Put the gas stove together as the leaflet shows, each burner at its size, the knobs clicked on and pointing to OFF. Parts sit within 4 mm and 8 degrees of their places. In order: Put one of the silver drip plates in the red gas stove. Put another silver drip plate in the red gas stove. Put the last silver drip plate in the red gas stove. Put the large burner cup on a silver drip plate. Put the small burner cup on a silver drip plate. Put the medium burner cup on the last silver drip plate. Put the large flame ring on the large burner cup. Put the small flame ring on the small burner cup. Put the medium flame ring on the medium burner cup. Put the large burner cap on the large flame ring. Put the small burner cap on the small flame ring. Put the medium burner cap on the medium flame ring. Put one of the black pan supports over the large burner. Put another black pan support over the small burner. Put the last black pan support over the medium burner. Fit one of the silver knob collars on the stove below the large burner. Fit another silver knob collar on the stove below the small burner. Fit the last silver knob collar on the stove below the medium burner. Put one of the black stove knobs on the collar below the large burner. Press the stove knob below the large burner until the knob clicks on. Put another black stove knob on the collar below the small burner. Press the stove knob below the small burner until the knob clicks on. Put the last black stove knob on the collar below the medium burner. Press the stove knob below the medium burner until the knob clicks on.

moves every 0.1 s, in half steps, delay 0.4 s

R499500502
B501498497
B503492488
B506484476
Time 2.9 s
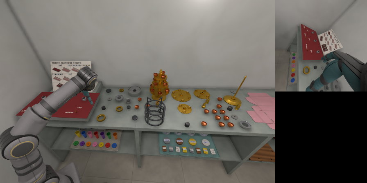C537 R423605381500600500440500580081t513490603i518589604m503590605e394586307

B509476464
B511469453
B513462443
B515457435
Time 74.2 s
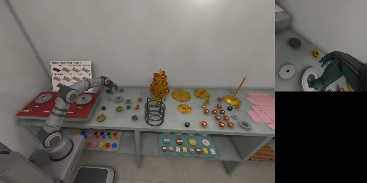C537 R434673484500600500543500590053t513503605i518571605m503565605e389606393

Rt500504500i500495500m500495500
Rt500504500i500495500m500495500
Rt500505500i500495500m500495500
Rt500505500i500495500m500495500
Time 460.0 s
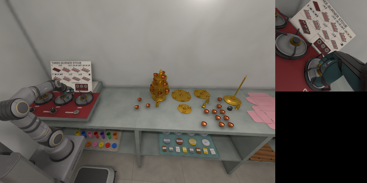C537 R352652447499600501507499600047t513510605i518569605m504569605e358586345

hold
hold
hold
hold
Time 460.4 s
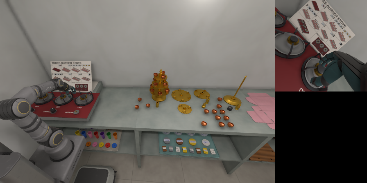C537 R355651448499600500505500600047t513510605i518569605m504569605e359586346

B500498500
B500494500
B500490500
B500486500
B500481500
B500477500
B500473500
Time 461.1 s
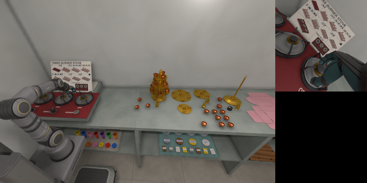C537 R356651448499600500506500600047t513510605i518569605m504569605e360586346

B500470500
B500466500
B500462500
B500458500
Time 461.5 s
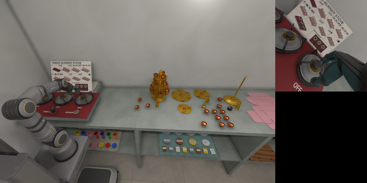C537 R365651447499600500506500600047t513510605i518569605m504569605e371586345

B500454500
B500451500
B500448500
B500445500
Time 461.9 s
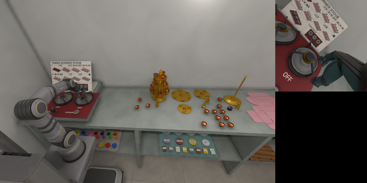C537 R380651446499600500506500600047t513510605i518569605m504569605e387586343

B500442500
B500440501
B500437501
B500435500
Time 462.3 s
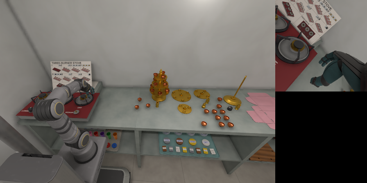C537 R399651444499600500506500600047t513510605i518569605m504569605e403586342

B500433500
B500431500
B500429500
B500427500
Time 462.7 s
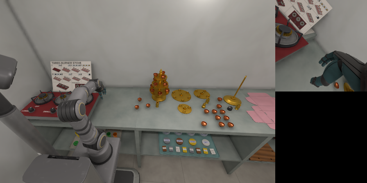C537 R424651442499600500505500600047t513510605i518569605m504569605e429586339

B500426500
B500425500
B500424500
B500424500
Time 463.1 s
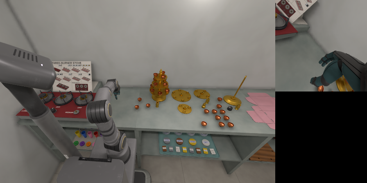C537 R454651439499600500505500600047t513510605i518569605m504569605e458586337

B500424500
B500423500
B500423501
B500424501
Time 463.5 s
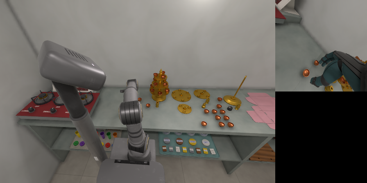C537 R486651436499600500505500600047t513510605i518569605m504569605e491586334

B500425500
B500425500
B500426500
B500428500
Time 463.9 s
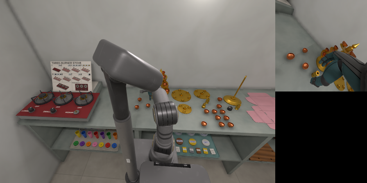C537 R519651433499600500505500600047t513510605i518569605m504569605e524586331

B500430500
R499500502 B500431500
B499433500
B499435500
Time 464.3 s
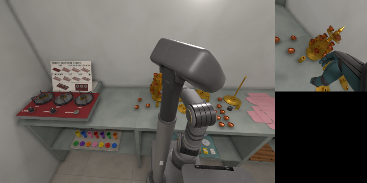C537 R551651431499600500505500600047t513510605i518569605m504569605e556586328

B500437500
B501440500
B500443500
B500446500
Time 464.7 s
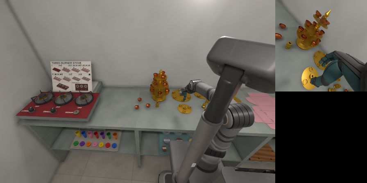C537 R581651428499600500505500600047t513510605i518569605m504569605e586586325

B500449501
B500452501
B500455500
B500459500
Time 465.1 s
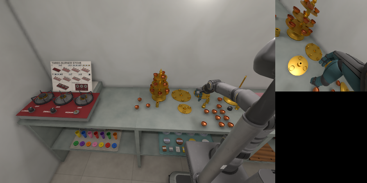C537 R607651426499600500505500600047t513510605i518569605m504569605e612586323

B500462500
B500466500
B500470500
B500474500
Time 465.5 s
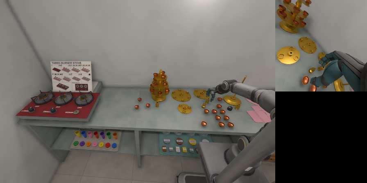C537 R628651424499600500505500600047t513510605i518569605m504569605e633586321

B500478500
B500483500
B500487500
B500491500
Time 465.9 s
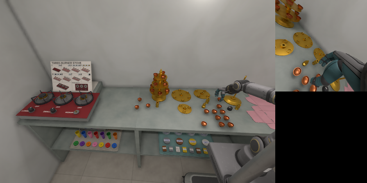C537 R643651422499600500505500600047t513510605i518569605m504569605e647586320

B500494500
hold
hold
hold
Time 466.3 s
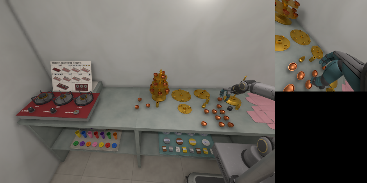C537 R651651422499600500505500600047t513510605i518569605m504569605e655586319

hold
hold
hold
R506508505497496498500
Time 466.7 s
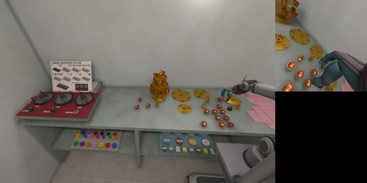C537 R652651422499600500505500600047t513510605i518569605m504569605e657586319

R517522511490488493500
R528538519484480488500
R542554525478470486500
R554570529474460488500
R566580533473452492500e547512597
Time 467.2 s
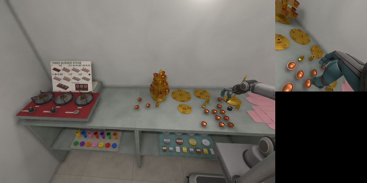C537 R652651422499600500505500600047t513510605i518569605m504569605e657586320

R573586533478446499500e568522598
R578584533485442506500e593532589
R581578529495440514500e608542576
R581568529504444518500e613552557
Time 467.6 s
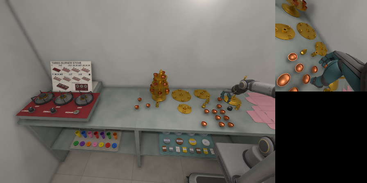C537 R659660425508599488488513598047t513510605i518569605m504569605e661585331

R579556525513450520500e613556537
R573544523520458520500
R565532517524468518500
R553522513522478514500
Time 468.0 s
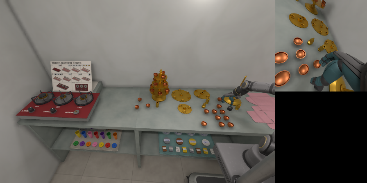C537 R672675431512597481455523586047t513510605i518569605m504569605e675591348

R537512508515486509500
R519506505
R508502503
hold
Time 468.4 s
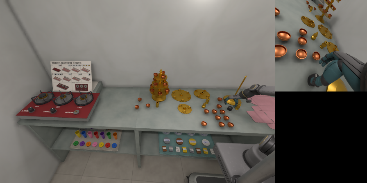C537 R686685436503600494430506571047t513510605i518569605m504569605e697602352

R500500500501500498500
hold
Rt500499500i500501500m500501500
Rt500498500i500502500m500502500
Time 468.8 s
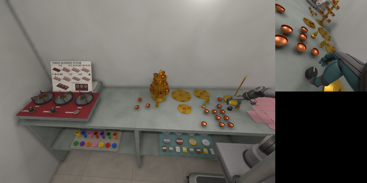C537 R690686437500600499427500568047t513510605i518569605m504569605e700604352

hold
hold
hold
hold
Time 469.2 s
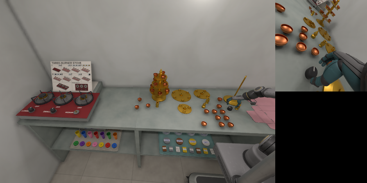C537 R690686437500600500427500568049t513509605i518570605m504570605e700604352

hold
hold
R497500500
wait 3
R500510500
R498522499
R498536499
R500540500499498502500
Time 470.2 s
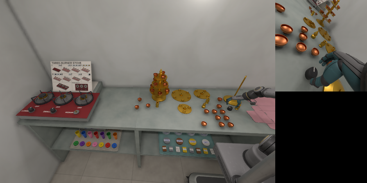C537 R690686437500600500427500568050t513508605i518571605m504571605e700604352

R500534500
R500524500
R500512500
hold
